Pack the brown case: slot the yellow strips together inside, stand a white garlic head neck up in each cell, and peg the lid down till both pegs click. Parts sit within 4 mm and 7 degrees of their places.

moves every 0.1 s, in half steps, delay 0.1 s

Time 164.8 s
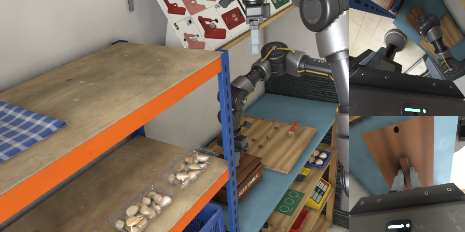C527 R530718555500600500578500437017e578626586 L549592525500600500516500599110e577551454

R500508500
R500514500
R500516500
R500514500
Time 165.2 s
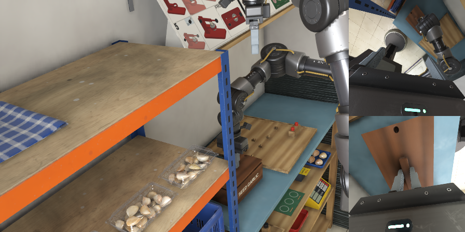C527 R530720555500600500578500437017e577627585 L549592526500600500516500599110e577551454

hold
hold
hold
R500500500500502500517
hold
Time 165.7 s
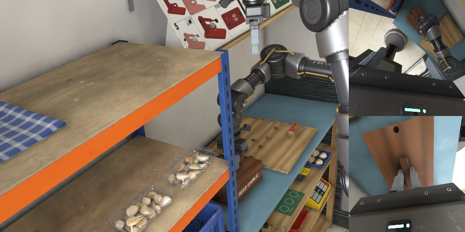C527 R530721555500600500577500437019e577628585 L549592525500600500516500599110e577551454

hold
hold
R502490500
R502472502
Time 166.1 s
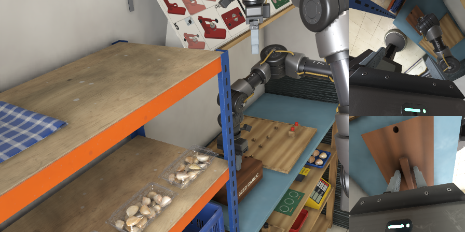C527 R530721555500600500577500436034e577628586 L549592525500600500516500599110e577551454

R513458514
R533456532e533462534
R556464556500498500500
R574476575
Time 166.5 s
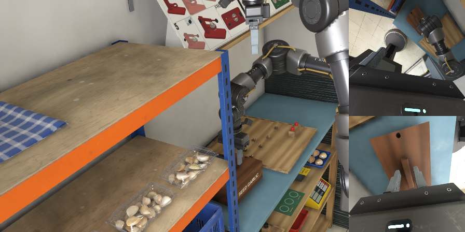C527 R534714559500600500577500436034e583621592 L549592525500600500516500599110e577551454

R583490585500498498500
R585496589
R585500587500498498496e592496569
R585500585e597494564
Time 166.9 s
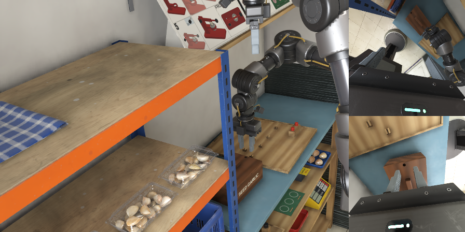C527 R552712577500600500578500438031e600620606 L549593526500600500516500599110e577551454

R585500585500498500500e599496557
R585498587e602496551
R585500587
R585500587500498500500
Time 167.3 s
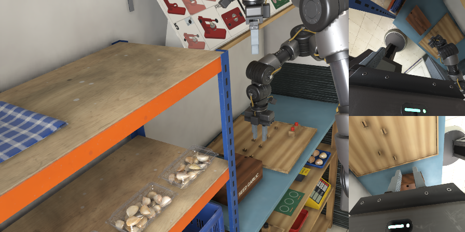C527 R566712592500600500579500438030e620620616 L549592525500600500516500599110e577551454

R585500587
R587500586
R585498587e600504519
R585500587502498498500
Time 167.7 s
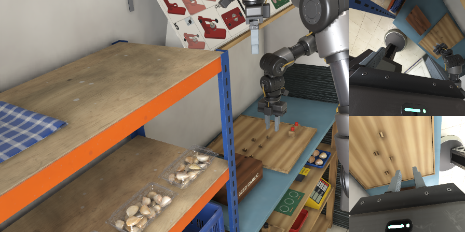C527 R585712611499600500579500439030e641622622 L549592526500600500516500599110e577551454

R585502587
R585508585
R580518582500498500500
R572536575
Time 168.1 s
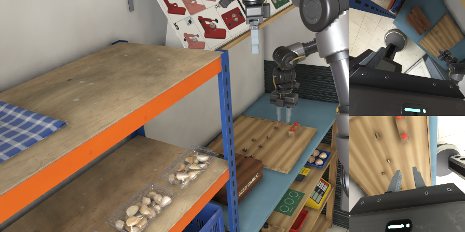C527 R601713627500600500580500440030e658625623 L549592525500600500516500599110e577551454

R556550556
R533554534
R513540514
R503520504
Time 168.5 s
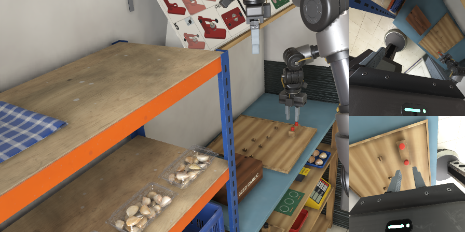C527 R609723635500600499580499441030e663630623 L549592526500600500516500599110e577551454

hold
hold
hold
R500520500
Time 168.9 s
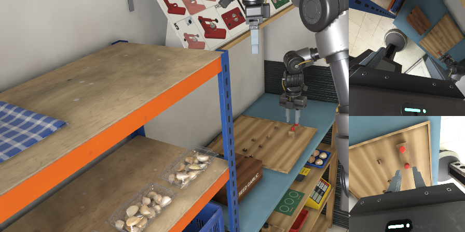C527 R609723635500600500580500441030e663630623 L549592525500600500516500599110e577551454

R500540498
R502550498
R500540500
R500524500
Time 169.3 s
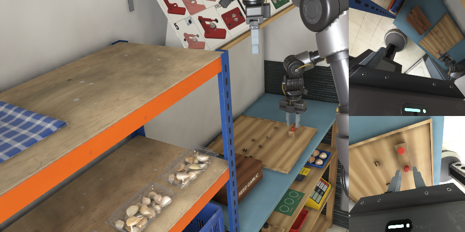C527 R609730635500600500580500441030e661633624 L549593526500600500516500599110e577551454

hold
hold
R502498500500500500470
R500500500
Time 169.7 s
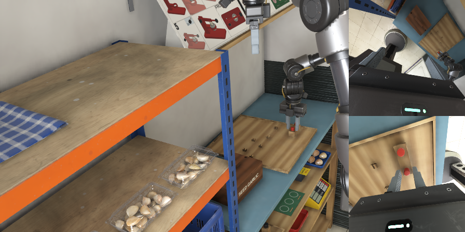C527 R609732635500600500580500441030e661634624 L549592525500600500516500599110e577551454

R500500500
hold
R500498498
R500484498
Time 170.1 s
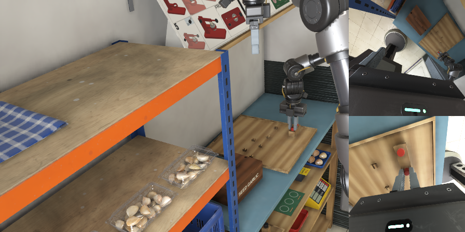C527 R609732635500600500580500441013e661634624 L549592526500600500516500599110e577551454

R500464500
R500444498
R494430493
R480416480
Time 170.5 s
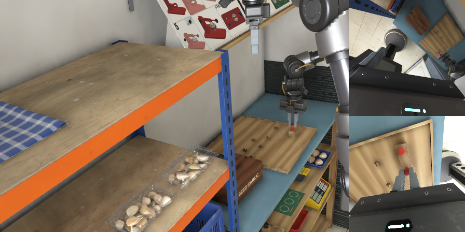C527 R609723635500600500580500441013e664631623 L549592526500600500516500599110e577551454

R464412462
R443428440e457452499
R427450423e432452497
R417474413e416462497
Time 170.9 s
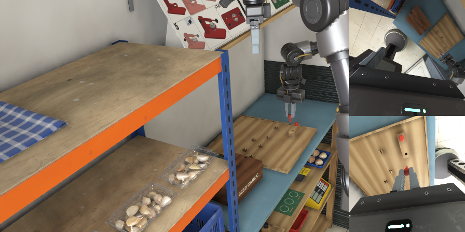C527 R599709625500600500580500441013e657623623 L549592526500600500516500599110e577551454

R414490409e405476493
R414500407
R414502409
R414500407
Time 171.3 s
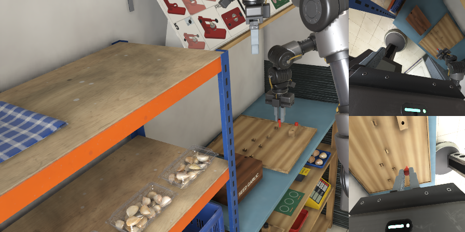C527 R583708607501600500580500441013e637619621 L549592526500600500516500599110e577551454

R416500409
R414498407e393488465
R414500407e391488457
R414500407e391482447
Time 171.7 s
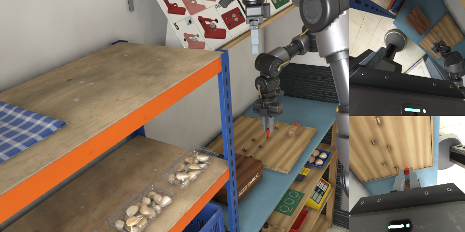C527 R566708590501600500580499441013e616617615 L549592526500600500516500599110e577551454

R414500409e395476438
R414498409e401482434
R414498409e404494430
R416500409e410504429
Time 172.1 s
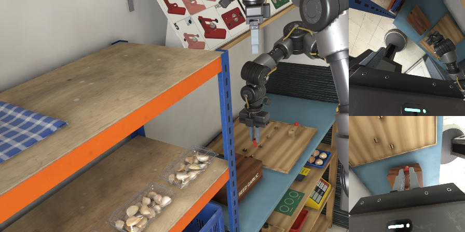C527 R552708575501600500580499441013e597614602 L549592525500600500516500599110e577551454

R414500409e410504418
R417500411
R414500409
R414498407
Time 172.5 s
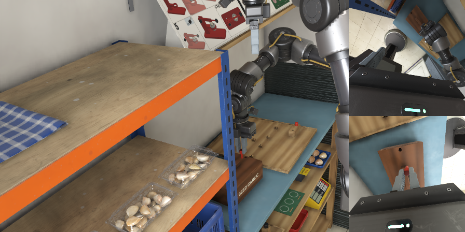C527 R533708555501600500580499441013e580616586 L549592526500600500516500599110e577551454

R414500409
R417506411
R424512417
R443522438
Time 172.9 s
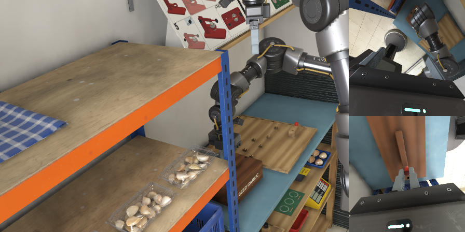C527 R519709540501600500580499441013e567619566 L549592525500600500516500599110e577551454

R466530464
R485524487500500502500
hold
hold
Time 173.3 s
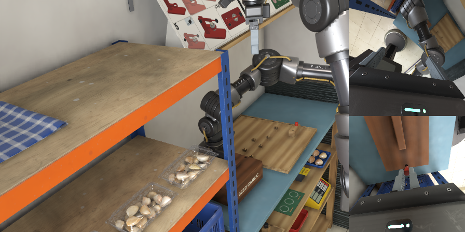C527 R512713533500600500580500441013e564623559 L549592525500600500516500599110e577551454

hold
hold
R500514498e500502498
R500528500
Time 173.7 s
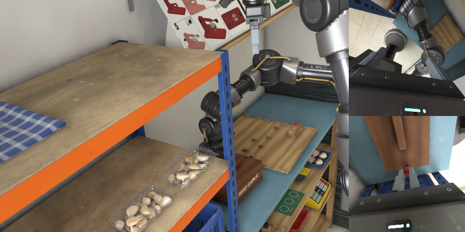C527 R512714533500600500580500441013e564623559 L549592525500600500516500599110e577551454

R500534500
R500530500
R500526500
R500524500
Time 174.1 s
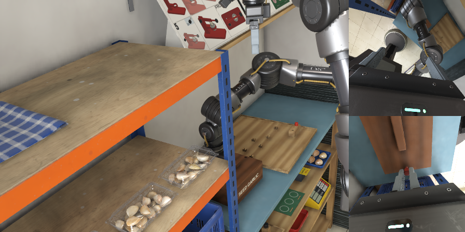C527 R512719533500600500580500441013e563626558 L549592525500600500516500599110e577551454

R500524500
R500526500
R500520500
hold
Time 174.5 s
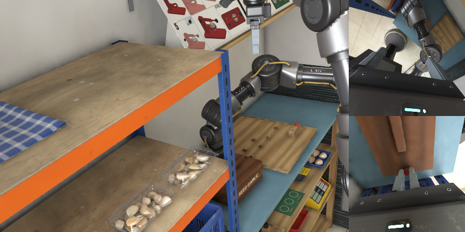C527 R512721533500600500580500441013e563628558 L549592525500600500516500599110e577551454

R500506498
R500498498
R500496498
hold
